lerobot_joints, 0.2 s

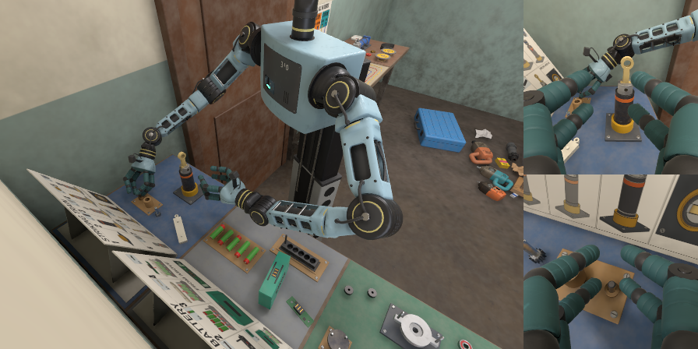R joints 29 31 -41 59 -87 34 -155, 610 -191 917, 55 56 -61, 71 -70 -1, 18, tips 19 -18 131, 19 17 131, -19 17 131, -19 -17 131. L joints 28 59 -81 113 -143 -26 -87, 381 29 1079, 42 -91 0, -91 -42 1, 36, tips 18 26 131, 19 -26 131, -19 -26 131, -19 26 131. Torso joints 887. Base. Camera 537 637 1675, -36 -63 -69, -88 48 2
{"right_j1.pos": 29.0, "right_j2.pos": 30.6, "right_j3.pos": -40.5, "right_j4.pos": 58.5, "right_j5.pos": -86.6, "right_j6.pos": 34.1, "right_j7.pos": -155.5, "right_grip.pos": 16, "right_thumb_x.pos": 18.9, "right_thumb_y.pos": -17.6, "right_thumb_z.pos": 131.0, "right_index_x.pos": 18.6, "right_index_y.pos": 16.9, "right_index_z.pos": 130.6, "right_middle_x.pos": -18.6, "right_middle_y.pos": 16.6, "right_middle_z.pos": 130.8, "right_ring_x.pos": -18.6, "right_ring_y.pos": -17.2, "right_ring_z.pos": 131.1, "left_j1.pos": 28.3, "left_j2.pos": 59.0, "left_j3.pos": -81.0, "left_j4.pos": 113.1, "left_j5.pos": -142.7, "left_j6.pos": -26.4, "left_j7.pos": -86.7, "left_grip.pos": 32, "left_thumb_x.pos": 18.3, "left_thumb_y.pos": 25.9, "left_thumb_z.pos": 130.5, "left_index_x.pos": 18.6, "left_index_y.pos": -26.0, "left_index_z.pos": 130.9, "left_middle_x.pos": -18.6, "left_middle_y.pos": -25.9, "left_middle_z.pos": 131.1, "left_ring_x.pos": -18.6, "left_ring_y.pos": 25.8, "left_ring_z.pos": 130.9, "t1.pos": 886.8, "forward.pos": 0.0, "left.pos": 0.0, "turn_left.pos": 0.0}

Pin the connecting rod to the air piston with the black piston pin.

{"right_j1.pos": 29.1, "right_j2.pos": 30.6, "right_j3.pos": -40.6, "right_j4.pos": 58.5, "right_j5.pos": -86.7, "right_j6.pos": 34.1, "right_j7.pos": -155.3, "right_grip.pos": 17, "right_thumb_x.pos": 18.9, "right_thumb_y.pos": -17.9, "right_thumb_z.pos": 130.8, "right_index_x.pos": 18.6, "right_index_y.pos": 17.6, "right_index_z.pos": 130.6, "right_middle_x.pos": -18.6, "right_middle_y.pos": 17.3, "right_middle_z.pos": 130.8, "right_ring_x.pos": -18.6, "right_ring_y.pos": -17.6, "right_ring_z.pos": 130.5, "left_j1.pos": 30.7, "left_j2.pos": 65.1, "left_j3.pos": -83.6, "left_j4.pos": 113.8, "left_j5.pos": -145.9, "left_j6.pos": -30.9, "left_j7.pos": -81.7, "left_grip.pos": 32, "left_thumb_x.pos": 18.3, "left_thumb_y.pos": 26.5, "left_thumb_z.pos": 130.5, "left_index_x.pos": 18.6, "left_index_y.pos": -25.8, "left_index_z.pos": 131.0, "left_middle_x.pos": -18.6, "left_middle_y.pos": -27.0, "left_middle_z.pos": 130.8, "left_ring_x.pos": -18.6, "left_ring_y.pos": 26.6, "left_ring_z.pos": 130.5, "t1.pos": 886.7, "forward.pos": 0.1, "left.pos": -0.1, "turn_left.pos": 0.0}
